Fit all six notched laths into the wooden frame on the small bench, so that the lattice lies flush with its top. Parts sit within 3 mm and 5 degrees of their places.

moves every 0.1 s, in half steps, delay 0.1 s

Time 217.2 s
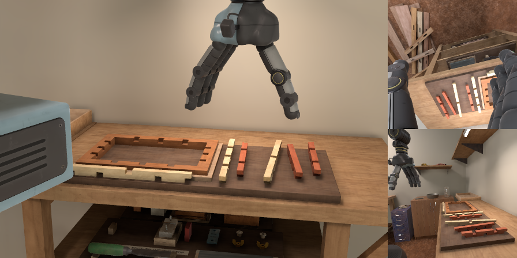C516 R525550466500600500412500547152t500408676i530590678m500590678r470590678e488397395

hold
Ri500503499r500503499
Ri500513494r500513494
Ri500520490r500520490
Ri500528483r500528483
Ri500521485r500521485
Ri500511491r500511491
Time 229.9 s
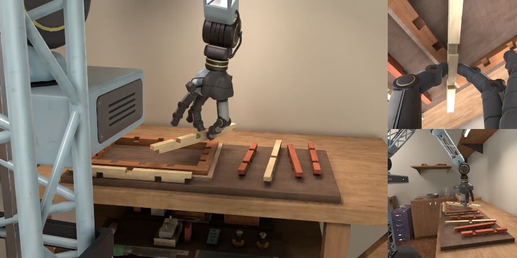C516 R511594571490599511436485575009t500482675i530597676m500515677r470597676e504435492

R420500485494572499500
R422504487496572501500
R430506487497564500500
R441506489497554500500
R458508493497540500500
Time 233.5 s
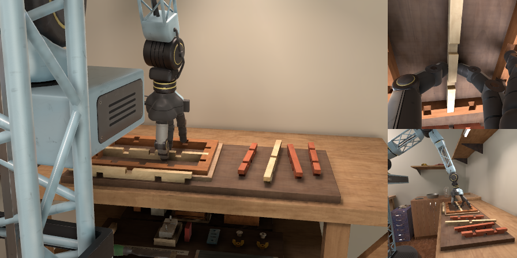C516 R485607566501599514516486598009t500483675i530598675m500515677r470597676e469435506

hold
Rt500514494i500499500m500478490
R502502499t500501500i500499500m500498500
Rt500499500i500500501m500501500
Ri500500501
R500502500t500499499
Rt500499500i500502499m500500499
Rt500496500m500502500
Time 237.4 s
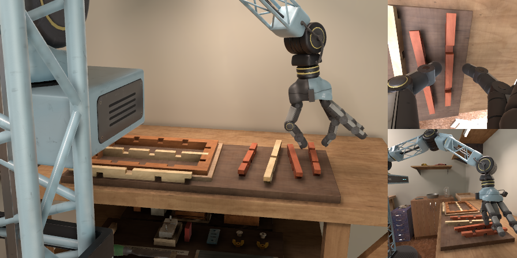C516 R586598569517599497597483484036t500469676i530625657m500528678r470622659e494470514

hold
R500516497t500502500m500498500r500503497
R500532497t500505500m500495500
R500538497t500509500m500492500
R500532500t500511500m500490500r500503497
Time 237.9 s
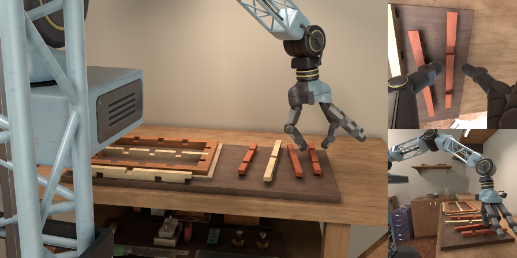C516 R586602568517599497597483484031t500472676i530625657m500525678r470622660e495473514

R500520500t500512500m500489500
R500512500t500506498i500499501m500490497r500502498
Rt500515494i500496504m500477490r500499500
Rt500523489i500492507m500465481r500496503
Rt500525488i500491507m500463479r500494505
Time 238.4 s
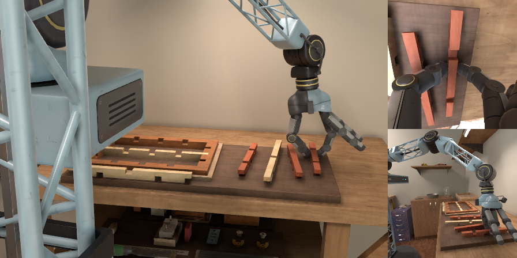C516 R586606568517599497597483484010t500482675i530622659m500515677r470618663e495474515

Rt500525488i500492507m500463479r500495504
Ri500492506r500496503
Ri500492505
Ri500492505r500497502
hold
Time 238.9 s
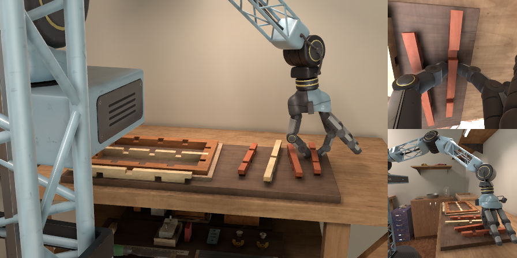C516 R586606568517598497597483484009t500482675i530609669m500515677r470610669e495474515

Ri500493504
hold
Ri500494503r500499501
R500496500
R500486500i500496501r500499500
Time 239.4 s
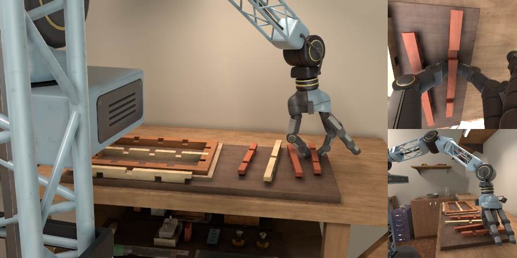C516 R586606568517598497597483484009t500482675i530600674m500515677r470608670e495474515

R500472500
R499454498i500496501
R492452499e479468499
R477462501
R454478504
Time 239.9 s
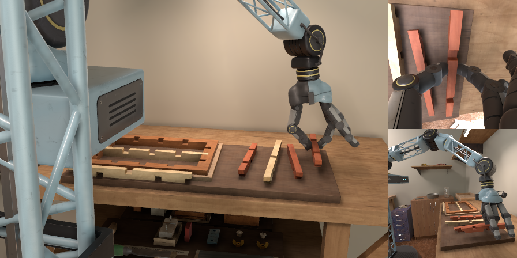C516 R586598568517598498597483484009t500482675i530595676m500515677r470602674e493469514

R433484506
R408488508498500501500
R388490509
R377492508500500503500
R374492508500500503500
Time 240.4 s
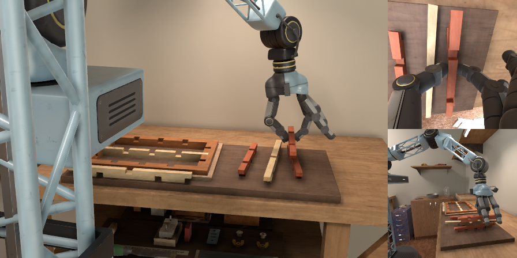C516 R564594570517599498597483484009t500482675i530594676m500515677r470602674e475457516

R374492508
R373494509
R373496509497500503500e412476500
R374496508e412480497
R375498509e415482495
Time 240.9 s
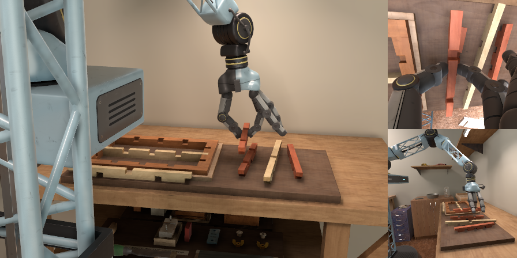C516 R532593572515599497598485484009t500482675i530594676m500515677r470601674e453449516

R375498509500500503500e418482492
R374500508
R374502508
R374502508500500503500
R375502509
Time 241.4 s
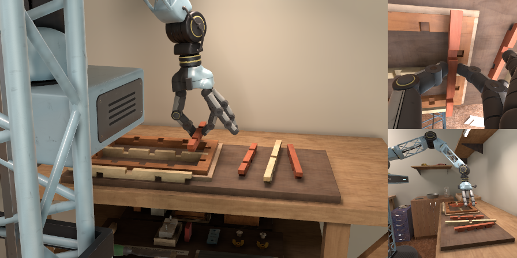C516 R503593574514599497598486484009t500482675i530594676m500515677r470601674e436446514

R375504509498500504500
R375506509
R383506508
R397506507
R419508505
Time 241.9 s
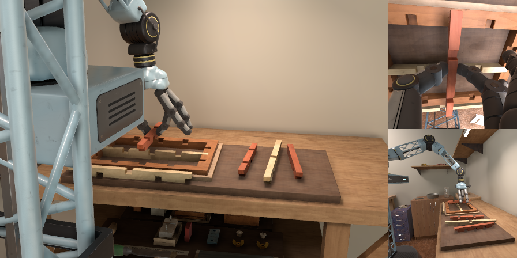C516 R469594577512599497598487484009t500482675i530594676m500515677r470601674e415445509

R441510504e464512494
R466512502e477512498
R483514501500500503500e491512502
R493514501e501508504
hold
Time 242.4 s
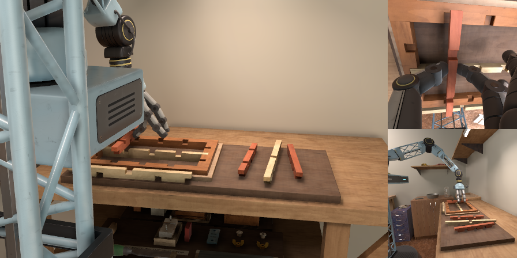C516 R458597578511599497598488484009t500482675i530594676m500515677r470601674e409448509

hold
hold
R502502499502500499500
R499506498503498497500
R496510498506498498500
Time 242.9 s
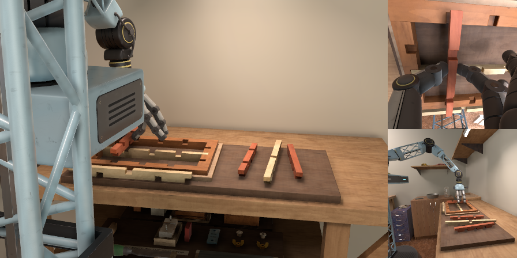C516 R458598578512599497598488485009t500482675i530594676m500515677r470601674e409448509

R496510498506498498500
R499510498506500498500
R499512498
R499512498
R500512500
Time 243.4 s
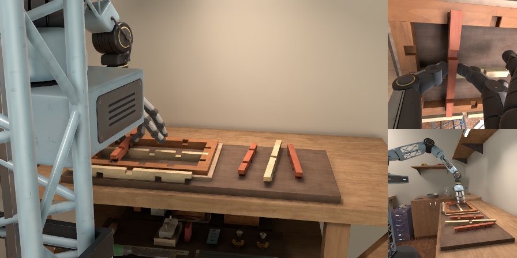C516 R457601578513599501598487485009t500482675i530594676m500515677r470601674e408448509

R502510499
R500506497
R501504494
R500504497497500500500
R500508500496500501500
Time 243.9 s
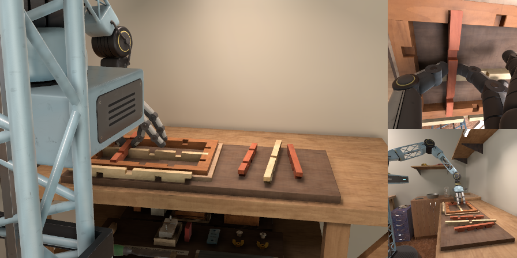C516 R457603577513599501598487485009t500482675i530594676m500515677r470601674e408450509

R500510503496500501500
R503510503
R501510502
R501512502498500501500
hold
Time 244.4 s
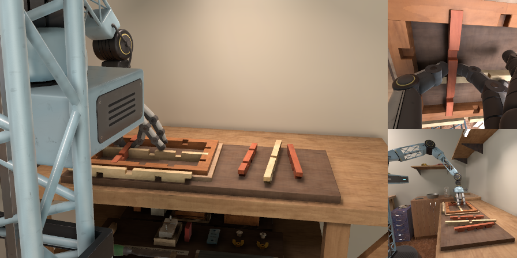C516 R457606577513599499598487485009t500482675i530594676m500515677r470601674e409453511

R500504500
hold
hold
R500502500t500515493m500476489r500500501
Rt500503499m500496499r500501500
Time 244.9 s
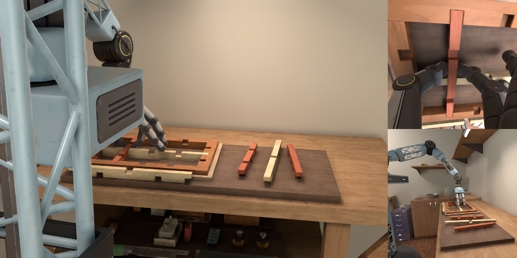C516 R457606578513599498598487485009t500483675i530594676m500515677r470602674e409453511

Rt500499500m500500501r500499500
Rm500501500r500498501
R502502499t500499500r500499501
Rt500499500m500500499
R502500499t500496500i500506498m500503499r500501500
Rt500496500m500503499r500502499
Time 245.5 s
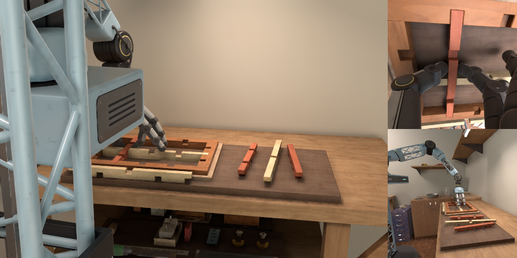C516 R457606577513599498598487485015t500480675i530595676m500518678r470603673e409453511

Ri500504498m500503500r500504498
R500496500t500497500i500504498m500503500r500506496
R500492500t500494500i500514492m500506501r500510493
R500480500t500493501i500518488m500508501r500515489
R500468500i500516489r500512491
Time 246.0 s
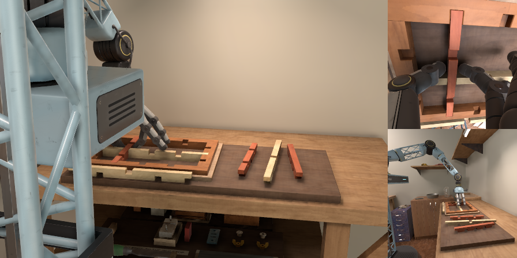C516 R457605577512599498598487485027t500474675i530608669m500524677r470610669e409452510

R509462498i500512491r500506495
R523466494t500498500r500506495
R544474487499502498500i500504497r500506494
R569482480
R591486472499504498500i500501499r500502498
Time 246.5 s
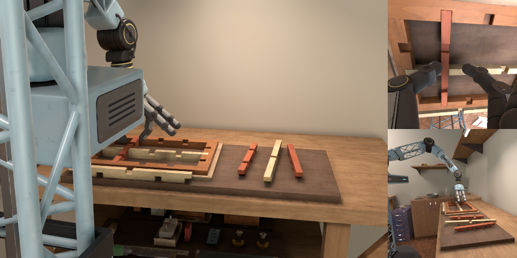C516 R463598576513599498598487484036t500469676i530624658m500529678r470622660e413446509

R613486467502506499500r500503497
R623488464500506497500i500502498r500503497
R626490461499504498500r500503497e570490510
R624492462499504498500r500503497
R627494463500506497500r500503497
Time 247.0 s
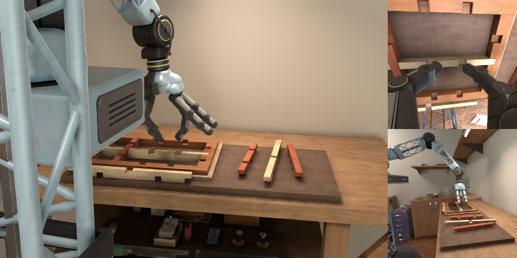C516 R492595567514599497597486481036t500469676i530623659m500529678r470619662e431442511

R627496463500506497500r500506495
R627498463499506498500r500507494
R620500463499506498500r500507493
R613502467r500503497
R592506471500504497500r500502498
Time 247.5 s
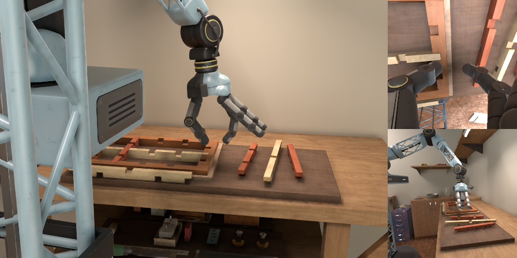C516 R521594558515599496596484476036t500469676i530623659m500529678r470623658e447442512

R575508477r500503497
R550514485500502497500r500504496
R532518492
R515518496
Rr500503497
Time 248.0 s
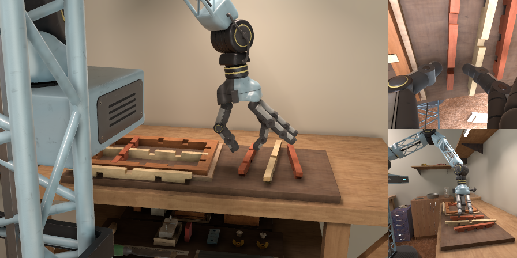C516 R538597553516599496595483474036t500469676i530623659m500529678r470622660e460445513

hold
hold
Rr500503497
R500502500t500502500i500502498m500498500r500504496
R500516500t500505500m500495500r500504496
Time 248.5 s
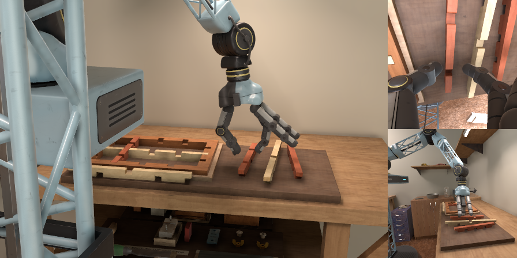C516 R539598553517599496595483474036t500469676i530623659m500528678r470620661e460446513

R499532498t500509500m500492500
R499538498t500511500m500490500
R502532499500502500500t500512500m500489500
R502520499t500506498i500502498m500490497r500504497
R500510500t500515494i500499501m500477490r500501499
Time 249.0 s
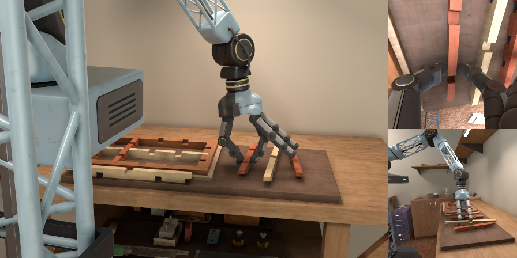C516 R538606553517599495595483474013t500481676i530622660m500517678r470620661e462451516

R500504500t500523489i500495504m500465481r500497503
Rt500525488i500492506m500463479r500492506
Ri500491506m500463479r500492506
R500502500i500492506r500492506
Ri500492505r500492505
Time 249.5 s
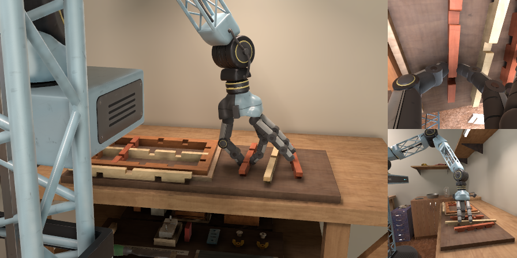C516 R538606553517599496595483474009t500483675i530612667m500515677r470614666e462451516

Ri500492505r500492505
Rr500492505
Ri500494503r500492505
hold
Ri500495503r500497502
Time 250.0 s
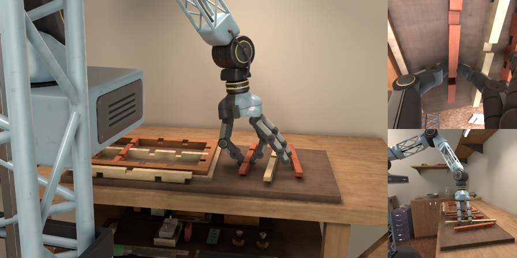C516 R538606553517599496595483474009t500483675i530601673m500515677r470601674e462451516

Ri500495502r500499500
R500496500
R500488500
R500472500i500498501r500498501
R500454500
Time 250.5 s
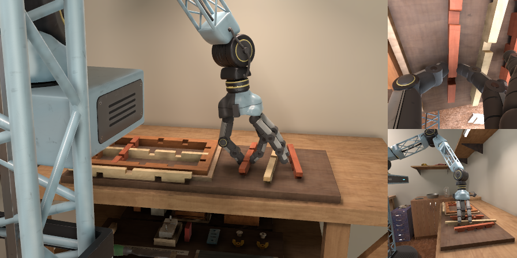C516 R538604553516599496595483474009t500483675i530596676m500515677r470599675e462449515

R494450502500498500500r500497501e477470488
R481458502
R460472505500498500500
R440478505501496502500t500524488r500498501
R420484509500494503500
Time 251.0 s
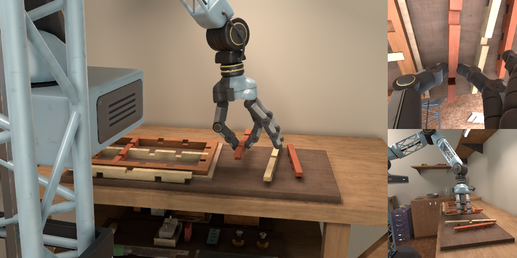C516 R533595553516599496595483475009t500483675i530595676m500515677r470596676e456443512

R402488510501492504500
R389496513501492504500
R386498513501492504500
R395500511501494504500
R408504511501494504500
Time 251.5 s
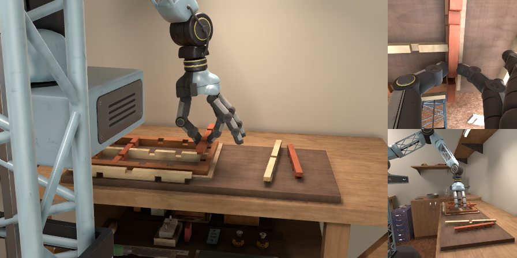C516 R505593557513599499597487481009t500483675i530595676m500515677r470594677e440436508

R428508507
R448512506501496502500
R468516505
R484522503
R494520499
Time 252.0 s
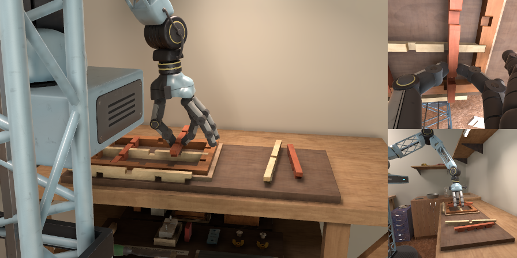C516 R493596558512599500598488484009t500483675i530595676m500515677r470594677e434437508

R497512500
hold
hold
hold
R500502500497500500500
R497506497494500499500
